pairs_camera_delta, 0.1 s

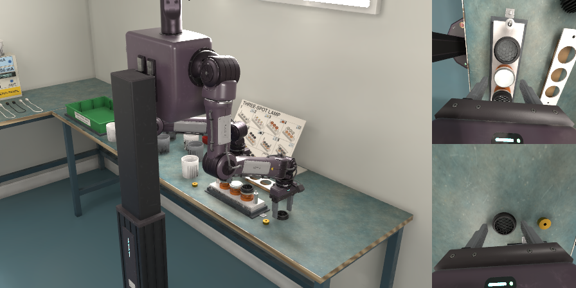R 265 270 1885, 0 91 41, -76 26 -59, 73. L 85 138 1964, 0 92 39, 76 -26 60, 71. Base. Camera 1018, 0 -92 -40

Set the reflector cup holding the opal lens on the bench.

R: position x=+0 y=-34 z=-15 | L: position x=+0 y=+0 z=+0 rotation rx=-0.1 ry=+0.0 rz=+0.0 | base forward=+0 left=+0 turn_left=+0.0
